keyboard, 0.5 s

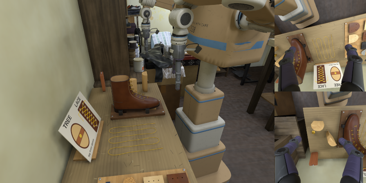R 46 323 1073, 0 100 0, 1 0 -100, 99, tips 0 -58 146, 0 58 146. L 150 306 610, 0 100 0, -10 0 -100, 126, tips 0 75 146, 0 -74 147. Base. Camera 642, -2 51 86, 100 5 0

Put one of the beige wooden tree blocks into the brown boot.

R> d1 r1 s3 L> d1 f1 s3 B -1 -17 0.0
